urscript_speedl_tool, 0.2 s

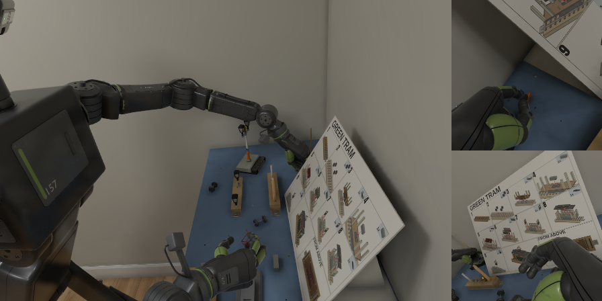R -39 504 483, 9 35 93, 100 0 -10, 30, tips 15 24 124, 24 69 125, 6 69 126, -10 40 66, -21 39 59. L 157 614 875, -5 100 6, -92 -7 39, 0, tips 33 -78 95, 28 -110 121, 5 -40 64, -10 -37 59, -22 -37 55. Base. Camera 635, -7 49 87, 99 14 0

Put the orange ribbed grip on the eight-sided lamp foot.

speedl(in_tool([0.000, 0.000, 0.000, 0.00, 0.00, 0.00]), a=5) # right
rq_move(175) # right
set_thumb([0.000, 0.000, 0.000]) # right
set_index([0.000, 0.000, 0.000]) # right
set_middle([0.000, 0.000, 0.000]) # right
set_ring([0.000, 0.000, 0.000]) # right
set_little([0.000, 0.000, 0.000]) # right
speedl(in_tool([-0.025, -0.005, 0.001, 0.02, -0.01, 0.37]), a=5) # left
rq_move(255) # left
set_thumb([0.000, 0.000, 0.000]) # left
set_index([-0.001, 0.006, 0.002]) # left
set_middle([0.000, 0.000, 0.000]) # left
set_ring([0.000, 0.000, 0.000]) # left
set_little([0.000, 0.000, 0.000]) # left
set_base([0.000, 0.000, 0.00])
